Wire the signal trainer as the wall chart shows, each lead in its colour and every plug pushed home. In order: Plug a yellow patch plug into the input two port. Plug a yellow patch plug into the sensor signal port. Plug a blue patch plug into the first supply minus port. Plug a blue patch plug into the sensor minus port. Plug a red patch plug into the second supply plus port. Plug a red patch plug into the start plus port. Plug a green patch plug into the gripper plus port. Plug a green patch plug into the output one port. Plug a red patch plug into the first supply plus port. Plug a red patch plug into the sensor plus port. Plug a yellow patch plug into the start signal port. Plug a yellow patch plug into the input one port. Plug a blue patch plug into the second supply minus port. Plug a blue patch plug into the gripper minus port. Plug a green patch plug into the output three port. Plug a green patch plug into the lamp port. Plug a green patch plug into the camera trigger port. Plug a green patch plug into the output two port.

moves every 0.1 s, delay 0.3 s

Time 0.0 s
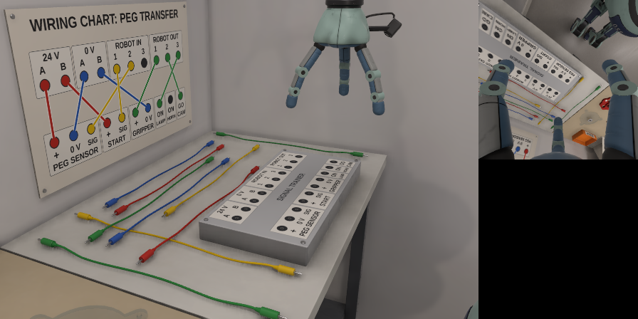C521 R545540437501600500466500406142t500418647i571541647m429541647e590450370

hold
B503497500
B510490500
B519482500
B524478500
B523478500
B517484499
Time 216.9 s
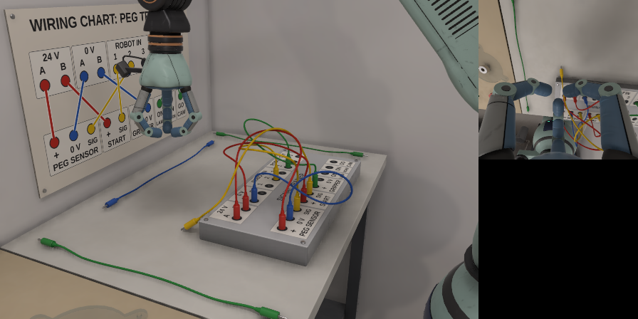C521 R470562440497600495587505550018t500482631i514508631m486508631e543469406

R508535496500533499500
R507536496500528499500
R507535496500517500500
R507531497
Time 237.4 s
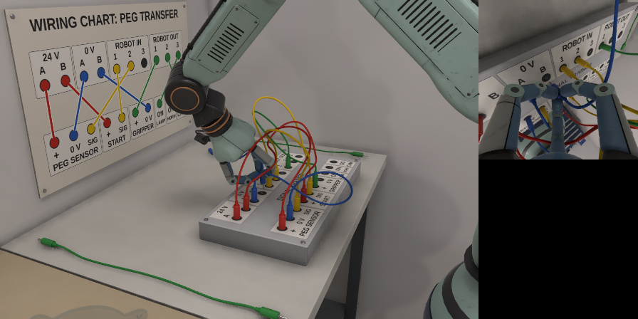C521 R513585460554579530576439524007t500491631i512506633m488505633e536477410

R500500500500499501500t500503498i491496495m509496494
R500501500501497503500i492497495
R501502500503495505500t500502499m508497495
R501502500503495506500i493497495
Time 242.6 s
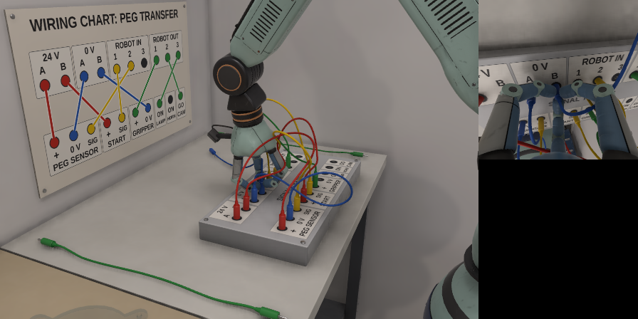C521 R514591460519597512583478551008t500488633i510505632m489506632e548469413

R500450500500499500500t500495500i505503501m490507501
R501440500t500488501i514508503m480513503
R501437501499498500500t500489508i519511514m478513513
R499444504498489499500t500481513i517510513m485509513
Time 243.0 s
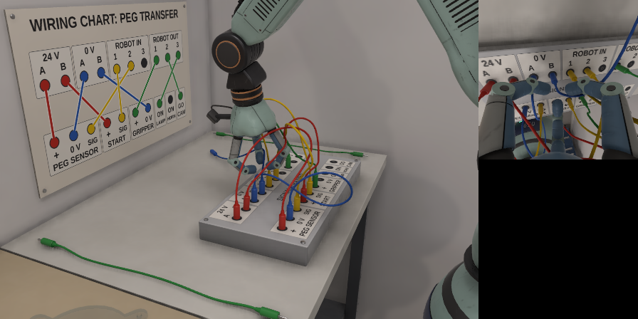C521 R514575460519597513583477551035t500474633i522512633m477513633e555463407

R497454509497478499500m493504509
R495466516497469499500m501499503
R494475522498464498500t500501500i497498499m505497499
R491485528498462498500t500504498
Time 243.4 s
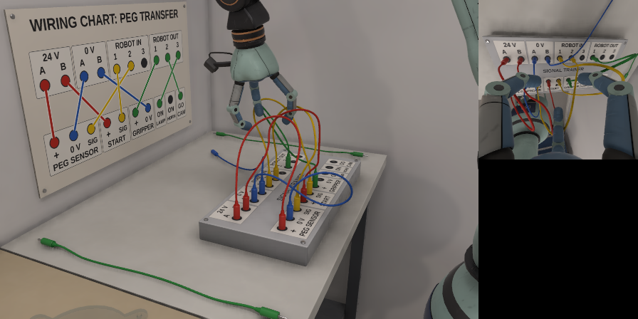C521 R513553461517598513576478562073t500459643i539522645m458524645e562458402

R490494531499462497500t500487500i494497494m504498497
R490501534500461497500t500497501i495497494m506497494
R490505533500462497500t500507495i491495489m510494488
R490507532501463496500t500512494i496498494m504497494
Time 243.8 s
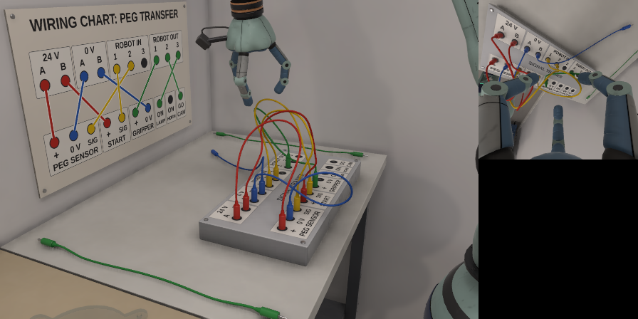C521 R510543471511598517532480593069t500458645i537521645m462522645e563458403

R490508532502462496500t500511492i492496494m507496494
R490509532503462495500t500512491i497498497m503498497
R490509532503463495500i492495498m509495497
R490508532504462494500t500507495i495497499m508495498
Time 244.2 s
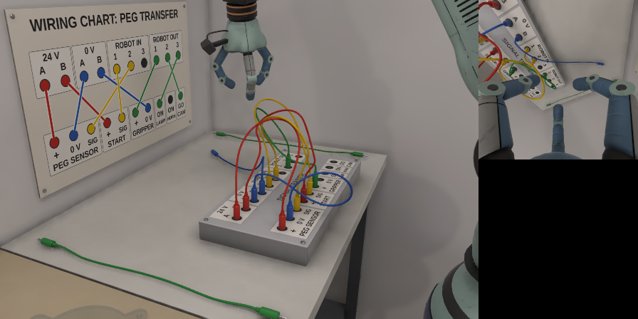C521 R505545486505597522475480595054t500461641i529517635m471517636e559462410

R490508532505462494500t500504499m505497500
R490509532505463493500t500504500i496498500m504497500
R491508530505465493500t500505500i496498500m504498500
R494505518504478496500t500506500i496498500
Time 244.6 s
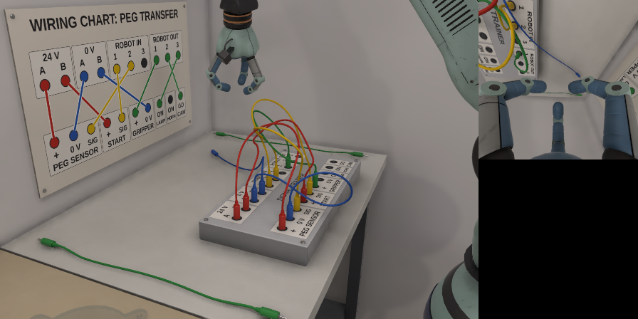C521 R500550502498596528421482559034t500473633i521512632m480512632e554469420

R498501506t500504498i498499498m502499498
Rt500508496i492495495m508495495
Rt500501499i497498499m503499499
R499501502500498499500t500504498i492495496m508496496
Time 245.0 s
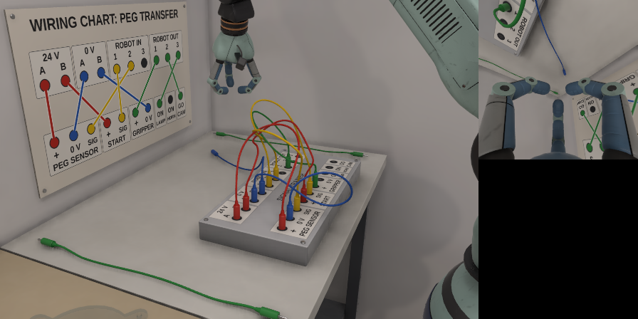C521 R497552511495595531405486529025t500478633i518510632m483510632e552473425

R496505513502485496500t500499501i500500501m500500501
R492509526505471493500t500499502i504502503m496502503
R490512531507464491500
R490513530508464490500
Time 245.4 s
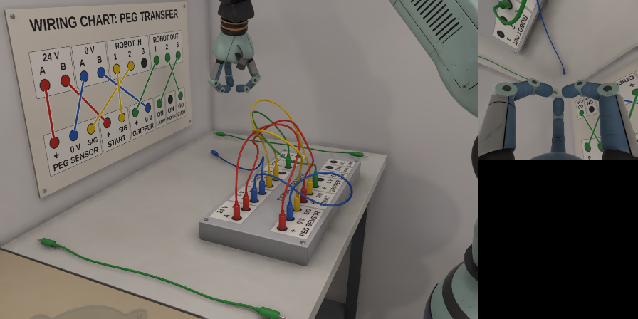C521 R497552512495595531404487524013t500483630i512507629m489507629e552473425

R491516529509464489500
R492519527509465489500
R492522525509466489500
R492525523510465488500
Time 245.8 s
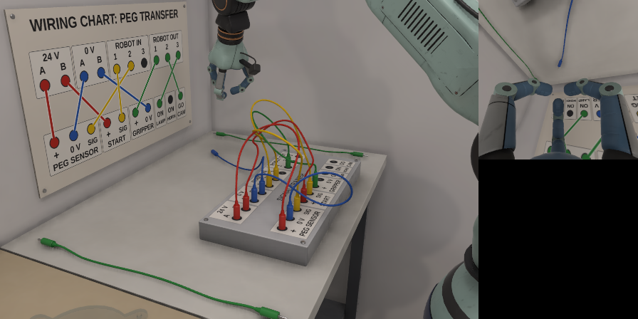C521 R492559527490592537407504464021t500481632i516509633m484509633e548483435

R493528520511465487500
R494530518511466486500
R494531515511466485500
R495532513512467485500
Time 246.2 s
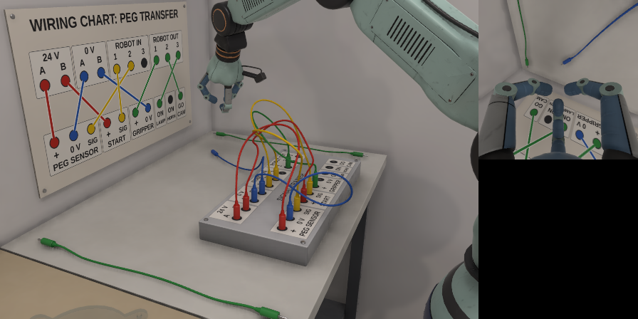C521 R488568536485589542434523428021t500481632i517509633m484509633e546490440

R496533511512468485500
R496533510512468485500
R496533509511471485500
R496530509510476487500
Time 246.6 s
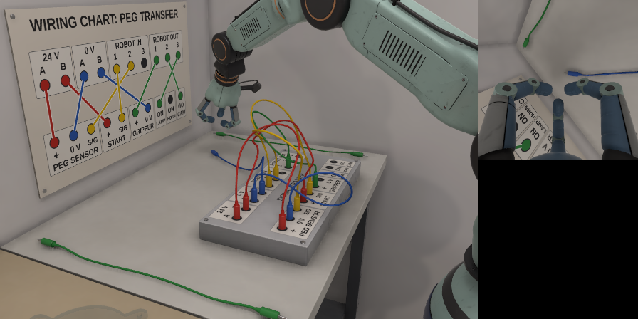C521 R486583543482585549491548413021t500481632i517509633m484509633e543500446

R497523507506486493500
R498516505502496498500
R499509503
R500504501
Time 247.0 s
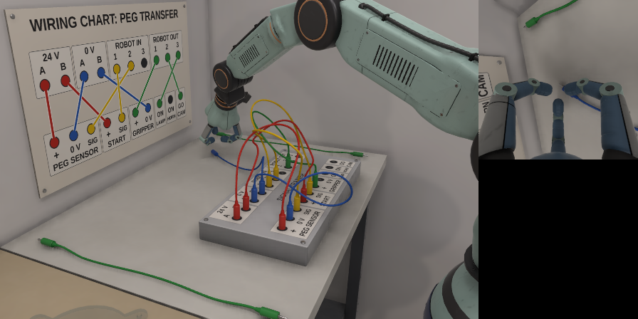C521 R484595547479582553529557423021t500481632i517509633m484509633e542507448

R500501500
R500501500
hold
hold
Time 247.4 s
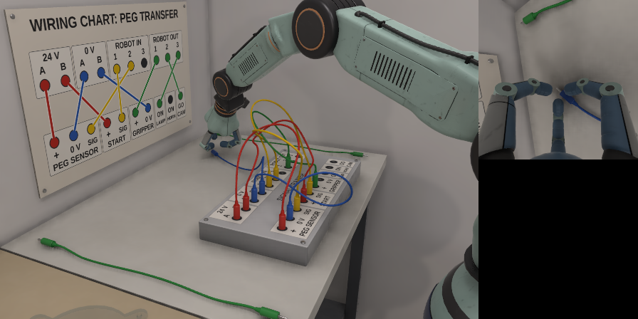C521 R484598548479582553530557424021t500481632i517509633m484509633e541511450

hold
R499503492
R499508486
R499510490500501500500
R500512497
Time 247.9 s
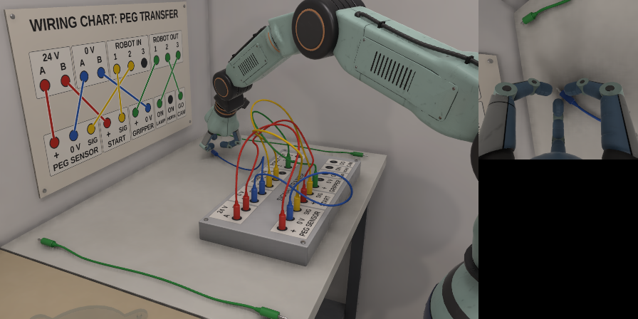C521 R484599548479582553530558424021t500481632i517509633m484509633e541511450

R500511500
R500507500
hold
hold
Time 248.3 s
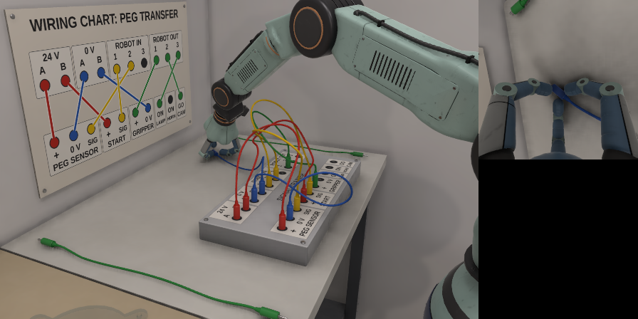C521 R483603544479582554530557424021t500481632i517509633m484509633e540510448

Ri500502500m499502500
Rt500506500i495500500m504499500
Rm504499501
Ri496499501
Rt500504500i496499500m504499500
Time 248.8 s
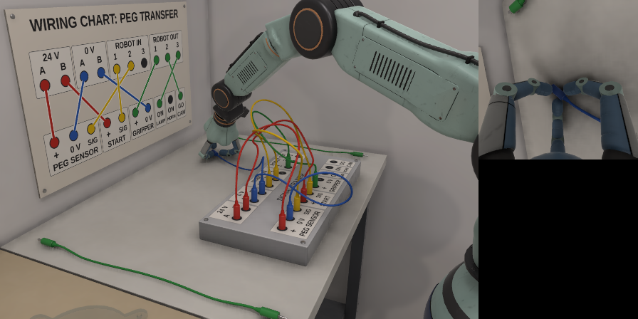C521 R483604544479582553530557424020t500481633i517508632m484508632e540510449

Rt500499500i498500500m502500500
Rt500502498i496499497m504499497
R500503500m505498497
R500499501t500504498i496499497
R500494500i495499498m506498497
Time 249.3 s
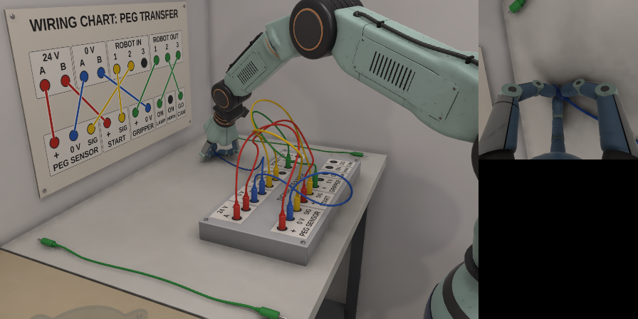C521 R483604544479582554530558424011t500487633i513506633m488506633e540510449

R501486497i494498497m507498496
R502480494i493498496m508497495
R502477494t500502500i492497495m509497494
R502478495i491497494
